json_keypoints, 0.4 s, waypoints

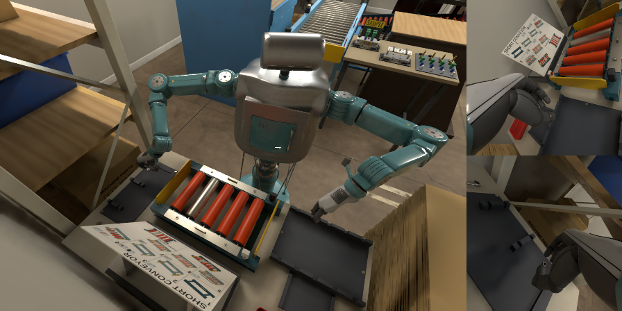R 396 -528 61, 0 -1 -100, 8 -100 1, 13, tips 17 27 106, 17 67 108, 6 44 75. L 479 241 247, 0 -1 -100, -71 70 -1, 20, tips 15 -29 125, 21 -64 125, 4 -64 125. Base. Camera 897 58 941, -62 -20 -76, -31 95 1
{"right": {"points": [395.2, -527.3, 181.3, 394.4, -511.8, 61.1, 397.1, -544.6, 61.4], "thumb": [17.4, 27.3, 106.3], "index": [17.4, 66.5, 107.6], "middle": [6.5, 44.1, 74.5]}, "left": {"points": [478.6, 241.6, 367.4, 464.7, 254.7, 247.2, 493.1, 226.5, 247.6], "thumb": [14.9, -29.1, 124.7], "index": [21.3, -63.9, 125.1], "middle": [4.0, -64.3, 125.4]}, "base": [0.0, 0.0, 0.000]}

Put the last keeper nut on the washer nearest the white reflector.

{"right": {"points": [363.9, -570.2, 150.2, 366.6, -555.5, 30.0, 361.4, -587.9, 30.4], "thumb": [17.4, 27.7, 106.2], "index": [17.5, 65.2, 107.5], "middle": [6.5, 44.1, 74.6]}, "left": {"points": [478.7, 241.6, 367.3, 464.6, 254.9, 247.2, 493.4, 226.3, 247.4], "thumb": [14.8, -28.6, 124.3], "index": [21.3, -63.8, 125.1], "middle": [4.0, -64.2, 125.4]}, "base": [0.0, 0.6, 0.001]}
